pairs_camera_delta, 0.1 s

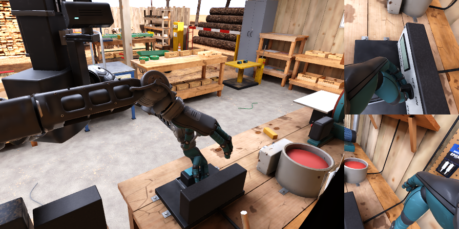R 95 89 584, 23 81 53, 92 0 -40, 96, tips 15 -12 123, 21 106 124, 4 106 125, -13 107 122. L 109 264 838, -6 89 -45, -65 -38 -66, 14, tips 15 -33 124, 24 -63 125, 6 -61 125, -10 -40 66. Base. Camera 715, 1 -90 -44

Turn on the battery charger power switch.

R: position x=+0 y=+0 z=+0 | L: grip=-7 thumb thumb_x=+0 thumb_y=-4 thumb_z=+0 index index_x=+0 index_y=+4 index_z=+0 middle middle_x=+0 middle_y=+4 middle_z=+0 ring ring_x=+0 ring_y=+0 ring_z=+0 | base forward=+0 left=+0 turn_left=+0.0
